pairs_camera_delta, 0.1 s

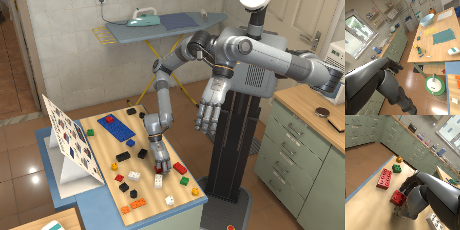R -44 241 1571, -4 78 62, 39 59 -71, 44, tips 16 16 124, 26 77 124, 6 77 124, -13 40 66. L 108 8 1056, -5 79 62, 35 -56 75, 96, tips 17 13 122, 29 -106 123, 6 -107 125, -18 -107 121. Camera 1191, 5 -79 -62

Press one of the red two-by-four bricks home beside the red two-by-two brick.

R: position x=+0 y=+0 z=+0 grip=-5 thumb thumb_x=+0 thumb_y=+5 thumb_z=+0 index index_x=+0 index_y=-4 index_z=+0 middle middle_x=+0 middle_y=-4 middle_z=+0 ring ring_x=+0 ring_y=+0 ring_z=+0 | L: position x=+0 y=+0 z=+0
